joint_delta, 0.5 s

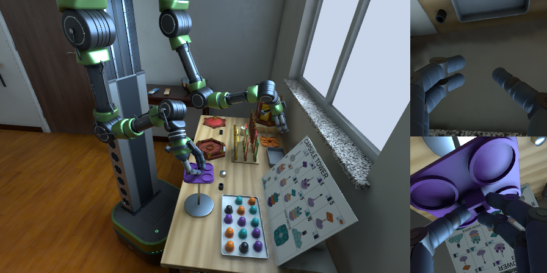R joints -9 -8 130 -25 -93 -91, 483 -168 209, 41 32 -85, -26 94 23, 9, tips 0 -16 144, 12 15 146, -12 5 146. L joints 2 19 95 -44 -90 -80, 667 325 213, 49 9 -86, -17 99 0, 31, tips 0 24 146, 12 -23 147, -12 -23 147. Torso joints 644. Base. Camera 809 -675 722, -44 73 -53, 85 53 3

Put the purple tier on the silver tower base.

R511493463520528504491t500506498i500490496m500499500 L500500500500500500501t500500500i500500500m500500500 B500500500
